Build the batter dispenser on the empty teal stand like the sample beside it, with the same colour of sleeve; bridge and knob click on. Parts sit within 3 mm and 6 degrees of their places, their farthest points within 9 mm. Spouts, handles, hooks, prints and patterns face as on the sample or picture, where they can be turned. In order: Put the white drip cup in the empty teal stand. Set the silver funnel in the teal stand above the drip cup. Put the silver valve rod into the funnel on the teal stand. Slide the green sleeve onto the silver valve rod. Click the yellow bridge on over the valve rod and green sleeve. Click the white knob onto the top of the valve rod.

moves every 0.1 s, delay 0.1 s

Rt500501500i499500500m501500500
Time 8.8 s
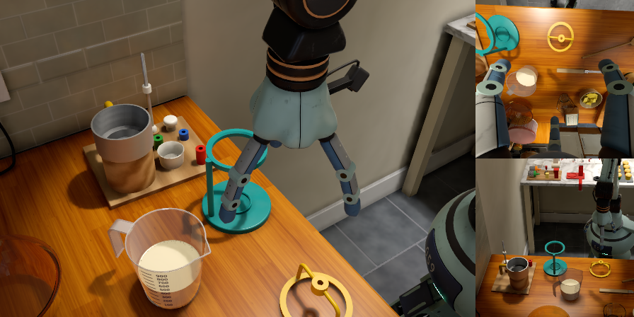C542 R516601352499600500508500400142t500418647i571541647m429541647e596537387

R498501504499504500500t500512500i490494500m510494500
R495502509496511501500
R492504516493519501500t500510499i491495499m509495499
R489505522491527501500t500507499i491495499m509495499
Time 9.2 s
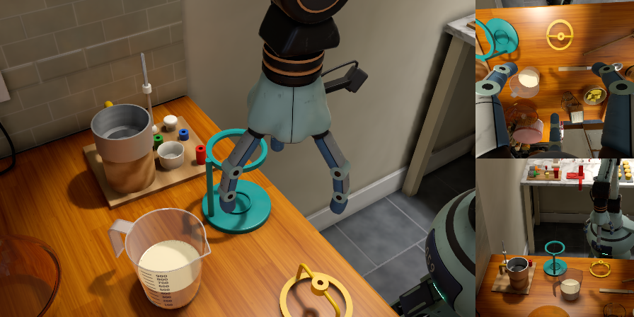C542 R515602355498600496497496400125t500429647i561535647m439535647e597537387

R487506526489532502500t500506500i490495500m510494500
R486507528489534502500t500505500i490494500m510494500
R486508530488534501500t500506500i489494500m511494500
R486509530487533500500t500507500i490494500m510494500
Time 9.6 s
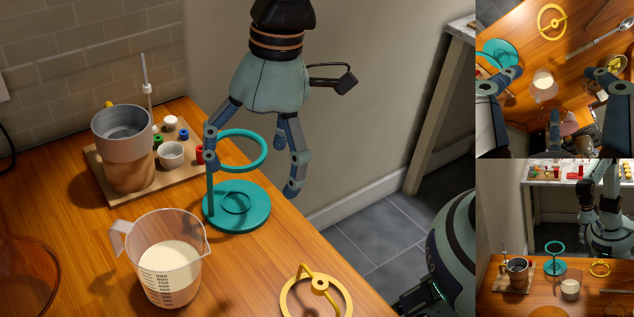C542 R509605366491598482451480415102t500437647i550529647m450529647e600536391

R485509531486533500500t500508500i496497500m504497500
R485509532485533500500t500509500i496497500m504498500
R485510532485532499500t500509500
R485511531484532498500t500501500i494497499m506497499
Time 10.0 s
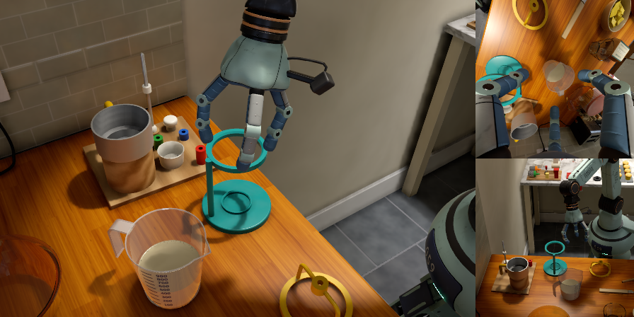C542 R502609379479592468418465455084t500448646i542524647m458524647e601536394

R485512531484532498500t500515498i477487495m523487495
R486512532483531498500t500507499i492496499m508495499
R486512531482530498500t500501500i506504501m494504501
R486513531482531497500
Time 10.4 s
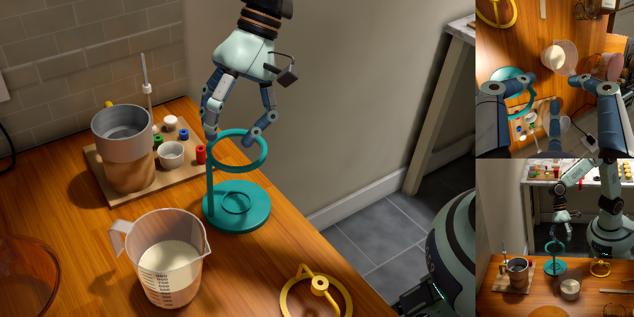C542 R495614393464583458407464507057t500458645i529517645m471517645e598537396

R487515530481530497500t500496501m491505501
R487515529480529497500
R488516529479529497500
R488516528479529497500i501500500
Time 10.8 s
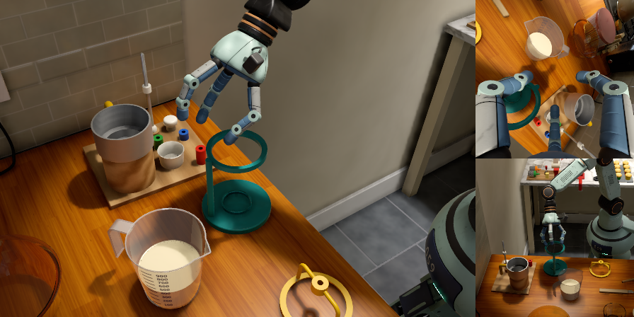C542 R489620406448572454420479556077t500453647i540523646m460523646e594538401

R488517527479528496500
R489518526478527496500
R490518525477527497500
R491519523476526497500
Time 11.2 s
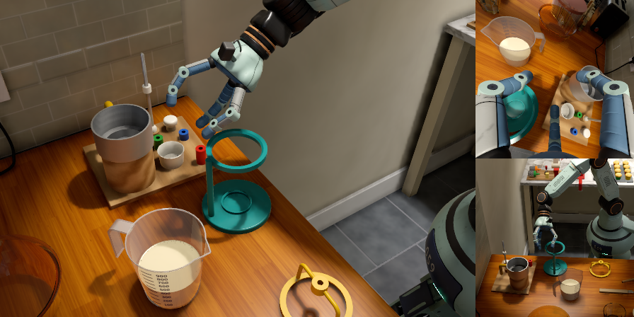C542 R483627418433561457451508587078t500453647i540523646m460523646e588541406

R492520522475525496500
R491520521474525497500
R492520519474524497500
R492520518473523497500
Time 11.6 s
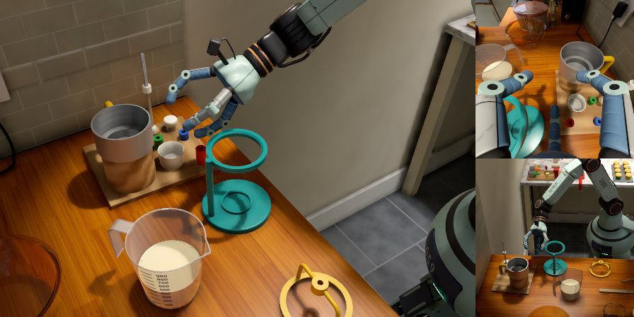C542 R479635427421549463486545588078t500453647i540523646m460523646e581545412

R493520517472523498500
R493520515472523498500
R494520513471521499500
R495519512471520499500
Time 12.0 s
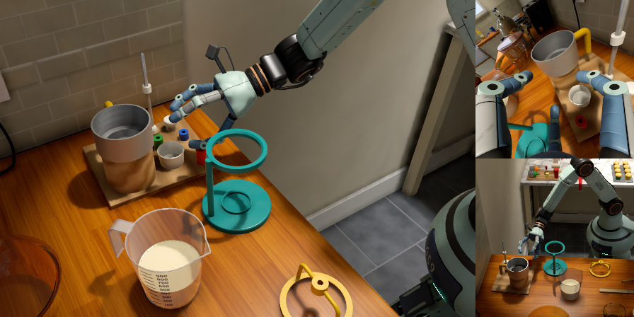C542 R476644435412538473515578561078t500453647i540523646m460523646e574551418

R496518511471519500500
R496517508472518500500
R496515507477515500500
R497510505484510500500
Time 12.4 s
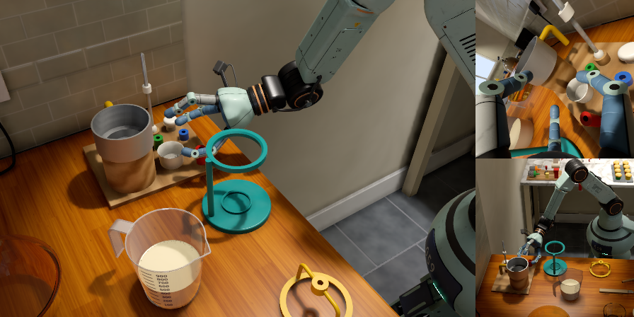C542 R474651439406530484527595517078t500453647i540523646m460523646e567557422

R499505503491506500500
R500502501
hold
R500500499500500500500
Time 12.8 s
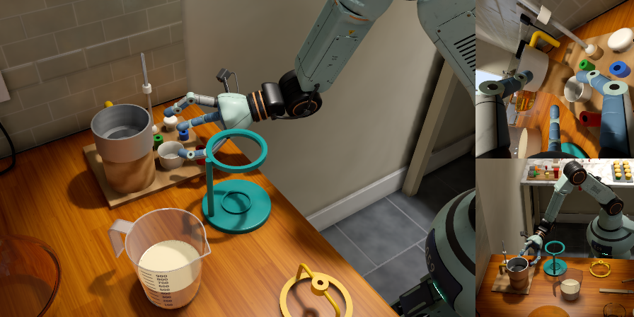C542 R473653441405528488528596504078t500453647i540523646m460523646e565560422

hold
R500500500
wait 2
R499507500500503500500
R497515501500505500500
R492520500500504500500
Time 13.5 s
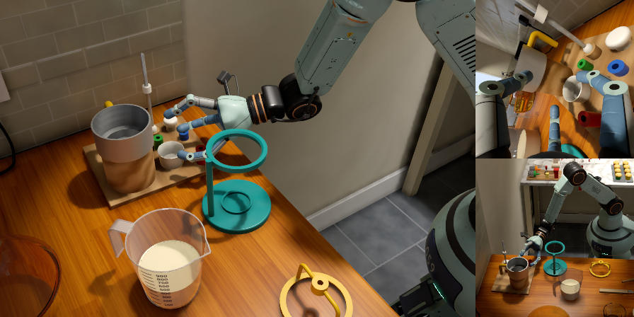C542 R473655441404528491528596503078t500453647i540523646m460523646e564560422

R489521500
R490518499
R492514499
R496507500
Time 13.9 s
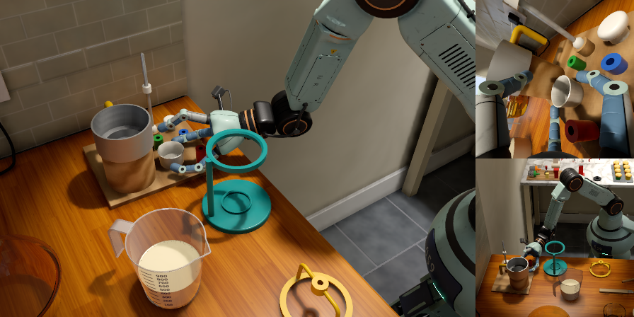C542 R469664440404528493528596502078t500453647i540523646m460523646e558567423

hold
hold
R500501500t500506500i495497500m505497500
Rt500512500i490494500m510494500
Rt500512500i490494500m510494500
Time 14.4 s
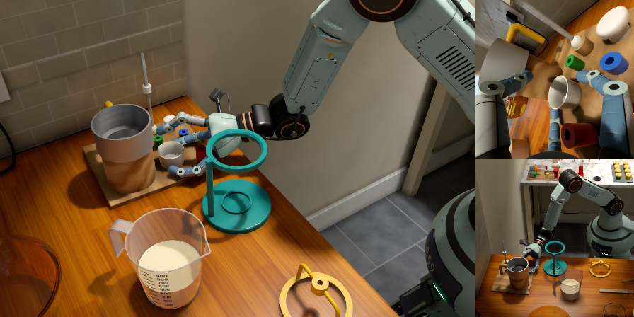C542 R468665441404528493528596502076t500454647i540523646m460523646e557568424

Rt500501500i499499500m501499500
Rt500505498i493496498m507496498
R500498500t500512496i483491494m517491494
R500490500t500521493i474486489m526485489
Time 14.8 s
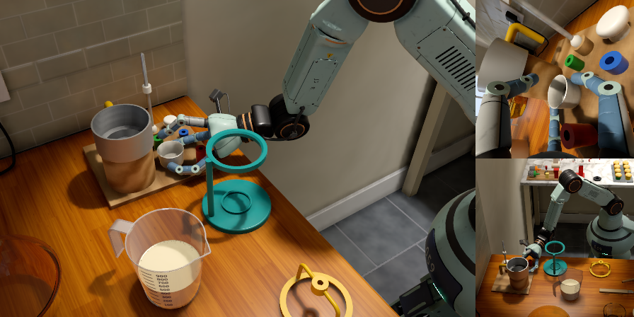C542 R468665440404528493528596502059t500463646i533518646m467518646e557569424

R501480500499499501500i474487489m526487489
R508473497492496503500t500508497
R515471495485492504500t500486506i499504502m501504502
R523476493483486505500i498506503m501506503
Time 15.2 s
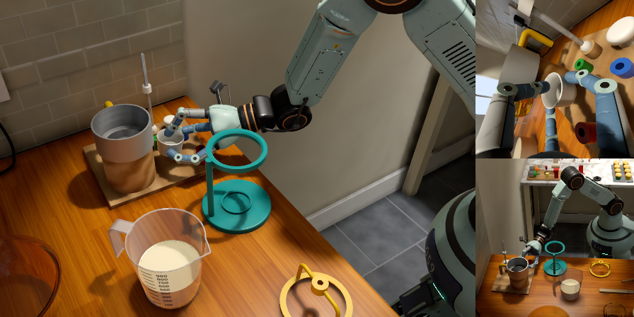C542 R469657440404525489526597498038t500483640i531508644m469508644e561564423

R529484493485480505500i497507503m502507503
R531492494492475504500i495505501m505506501
R531498495499472504500i493505500m507505500
R530504497505472505500i492504499m508505499
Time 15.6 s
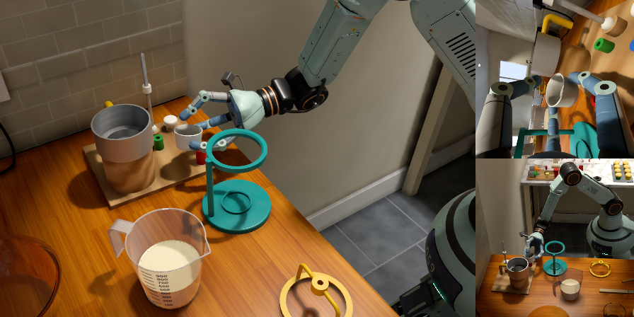C542 R481649436410515460523596486053t500468646i532516648m467516648e565563431

R527507499508472506500m509503498
R525509499509473506500i491500498m509500498
R523511499509473505500m510498497
R521512499508472504500i490498497m511497497
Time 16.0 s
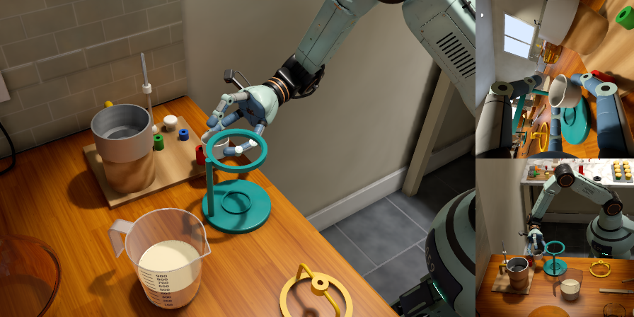C542 R494652434432515429517598504056t500468646i532520648m468521648e566570441

R518513499508472502500i489497496m511496497
R515512498507474501500i488496496m511496497
R511510497506477500500i487496496m512495497
R507507497504483499500m513495496
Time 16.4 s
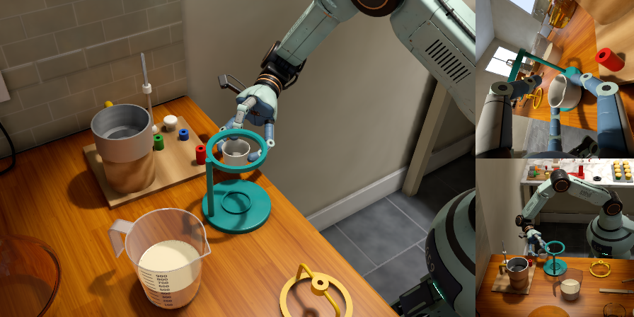C542 R503657433464523410508597521054t500468646i531519647m468519648e562578446

R505505497502488499500i487496496m514496496
R502502499501494499500i486496496m515496496
Rm516496496
R500500500i485496496
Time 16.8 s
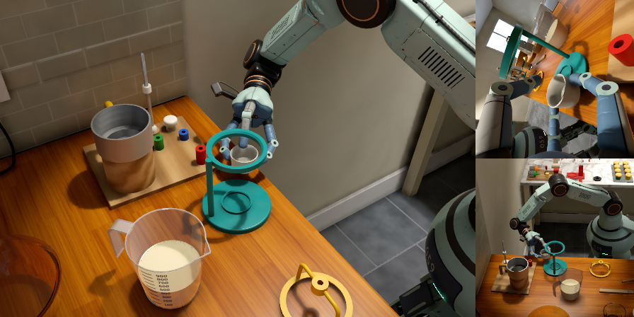C542 R506660432482527405505596527053t500468646i531517647m468517647e559582446

Ri484496496m517496496
Ri483497496
Rm518497495
Ri482497496
Ri481497496m519497495
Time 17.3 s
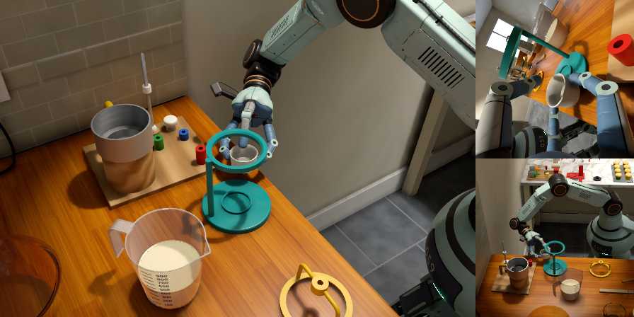C542 R506660432482527406505596527052t500468646i531516647m469516647e559582446

R500501498
R499506490i480497495m520497495
R497511482i479497494m520497494
R495510476m521497494
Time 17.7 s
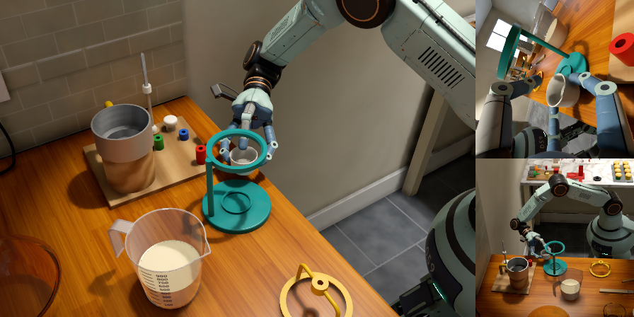C542 R506661430482527406505596527052t500468646i531516647m469516647e559582445

R495506473i478497494
R495502472i478497493m522497493
R495502473i477497493
R496502478m523497493
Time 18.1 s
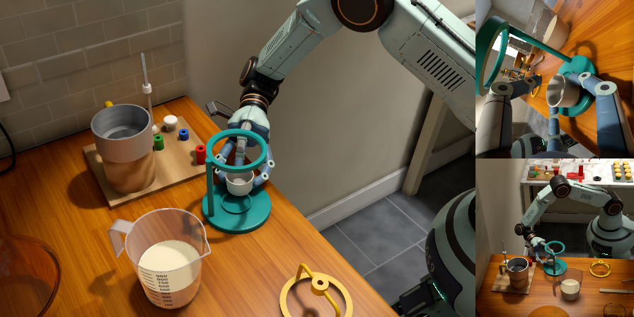C542 R503664419482527405505596527052t500468646i531516647m469516647e556581440

R497503485i476497492
R499505493m524497492
R500507498i475496492
R500505500m525497492
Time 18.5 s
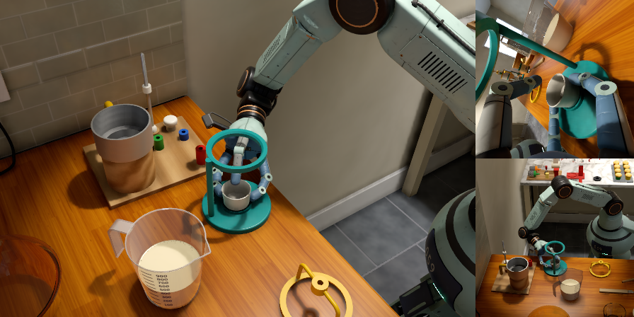C542 R502665412482527406505596527052t500468646i531516647m469516647e554580436

Ri474497491m526497492
hold
Ri473498491m527498491
R500501500
hold
Rt500493500i478502492m523502492
Rt500490500i482505493m518505493
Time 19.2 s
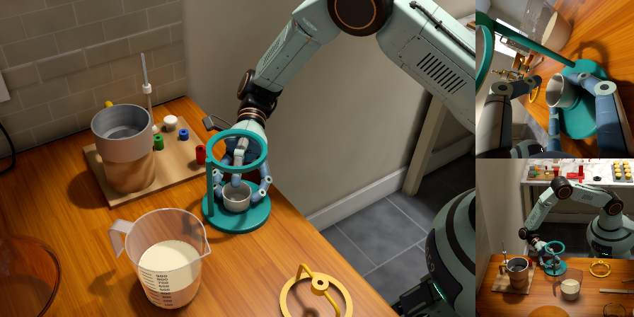C542 R502667412482527405505596527051t500468646i530515647m469516647e554581437

R500500500i483506493m517506493
Ri484507494m516506494
Ri485507495m515506495
Rt500499500i486507496m514506496
Ri487507497m513506497
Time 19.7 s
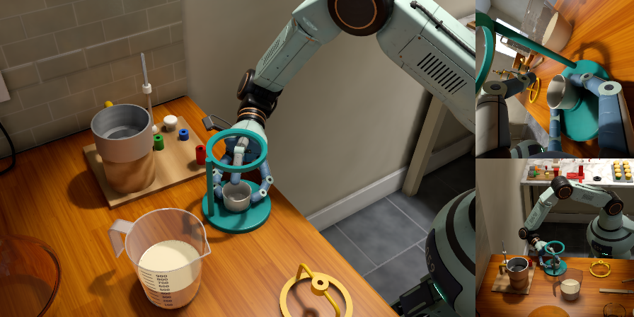C542 R502666412482527405505596527060t500458646i531519644m469519645e554581436

Ri488507498m512506498
R500501503i489506499m511506499
R502501512i490506499m510506499
R504500523i492505499m509504499
R506500535i493505499m507504499
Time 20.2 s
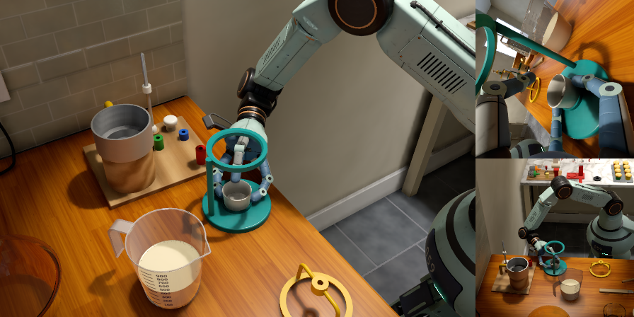C542 R502666413482527405505596527062t500458646i530522645m470522645e554581437

R508499542i497506500m502503500
R509498547i506500502m492499502
R510496549i511497502m489497502
R508497541i511496501m489496501
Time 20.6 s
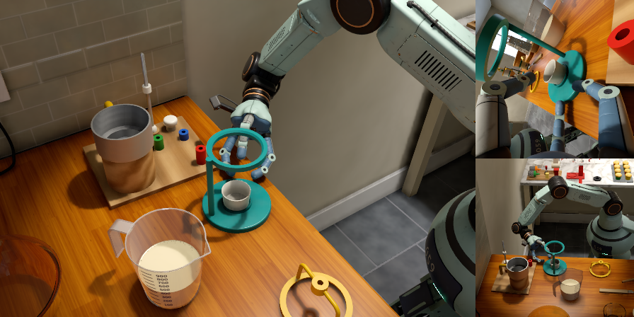C542 R506665431482527406505596527061t500458646i525527645m474525645e558586446

R505498528i508496501m493497501
R502499513
hold
R500500500
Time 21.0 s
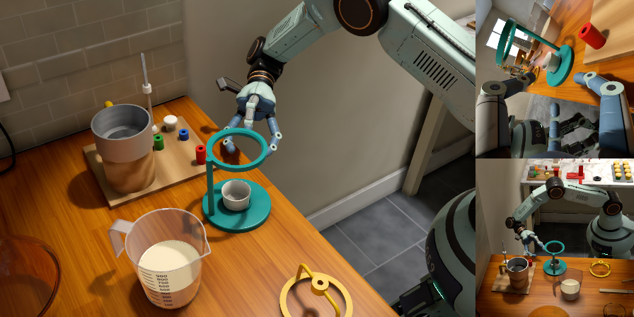C542 R508664444482527406505596527069t500457646i536521647m464521647e561590453

hold
R499498500501500500500t500494500i505503500m495503500
R496490498504501495500t500482500i515509500m485509500
R491479496509502488500t500472500i525515500m475515500
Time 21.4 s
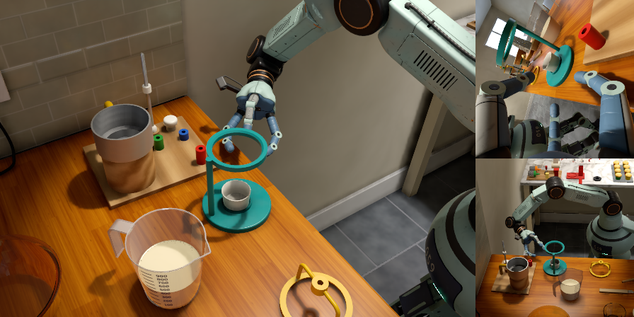C542 R508664444482529406507596528076t500454647i540523647m461523647e561590452

R485466492516502481500t500477500
R479456487522502478500
R473450480528499482500
R471450474532494489500
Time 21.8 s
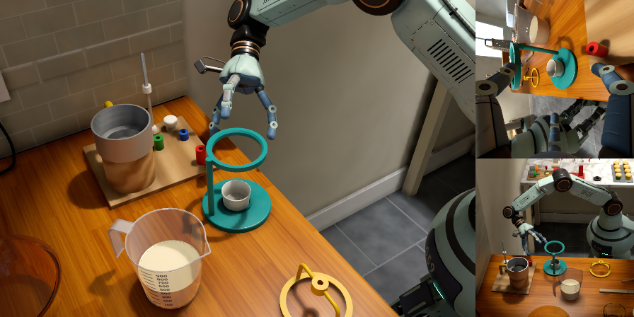C542 R501648440491557418532579552128t500428647i562536647m438536647e562575442

R473458472531487498500
R475466471528481506500
R478476473524476510500
R481481474520472512500
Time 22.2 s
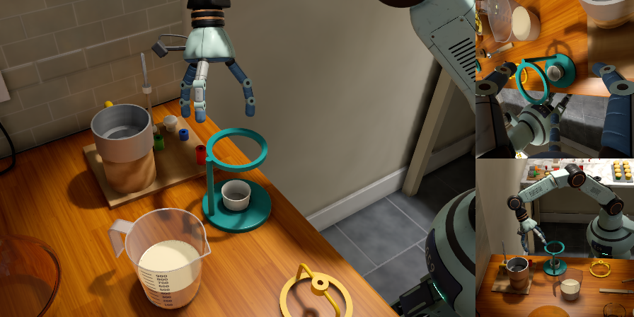C542 R489632429504587451516548586129t500427647i563536647m438536647e562562422

R482487475517469512500
R482492478515468511500
R483494479514468509500
R484496480513468508500
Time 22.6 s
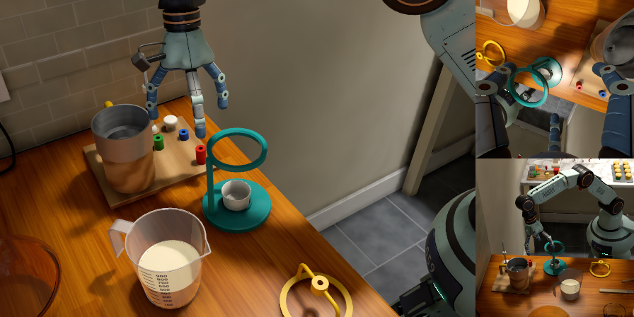C542 R481627419505597478467523592129t500427647i563536647m438536647e561559410

R485498481511468507500
R486499484510470506500
R489499488508477505500
R493499492505485503500
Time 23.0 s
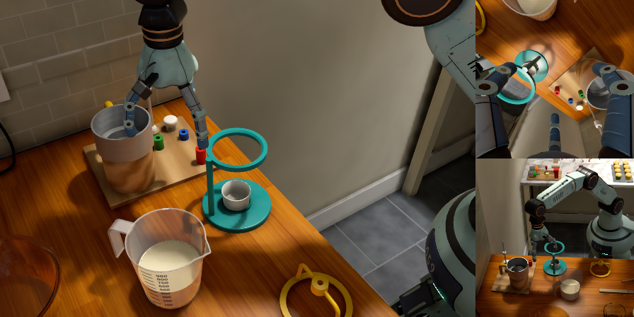C542 R475626412501600496428504569129t500427647i563536647m438536647e560559402

R497500496503492501500
hold
hold
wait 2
B505495500
